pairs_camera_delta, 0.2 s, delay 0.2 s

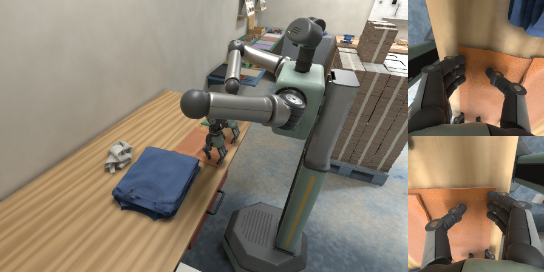R 139 13 1348, 1 84 55, 92 22 -34, 38, tips 0 -27 144, 23 29 146, 0 28 146, -23 28 146. L 53 112 1195, 1 84 54, -91 -21 35, 37, tips 0 27 145, 23 -27 147, 0 -28 146, -23 -27 147. Base. Camera 1635, 3 -83 -55

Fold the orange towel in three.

R: position x=+0 y=+0 z=+1 rotation rx=-0.1 ry=-0.1 rz=+0.0 grip=-14 thumb thumb_x=+0 thumb_y=+9 thumb_z=-2 index index_x=+0 index_y=-5 index_z=-1 middle middle_x=+0 middle_y=-5 middle_z=-1 ring ring_x=+0 ring_y=-5 ring_z=-1 | L: position x=+0 y=+1 z=+2 rotation rx=+0.0 ry=+0.1 rz=+0.0 grip=-1 thumb thumb_x=+0 thumb_y=+1 thumb_z=+0 index index_x=+0 index_y=+1 index_z=+0 middle middle_x=+0 middle_y=+1 middle_z=+0 ring ring_x=+0 ring_y=+1 ring_z=+0 | base forward=+0 left=+0 turn_left=+0.0
